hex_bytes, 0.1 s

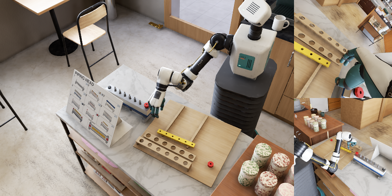R -3 1221 1044, 0 100 0, -53 0 -85, 44, tips 15 17 124, 24 77 125, 6 76 125, -10 40 66, -21 39 60. Base. Camera 2160, -4 73 69, 100 6 0

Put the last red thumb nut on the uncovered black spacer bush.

90385A828802801719895800800800800800800800800800800800800800800800800800800
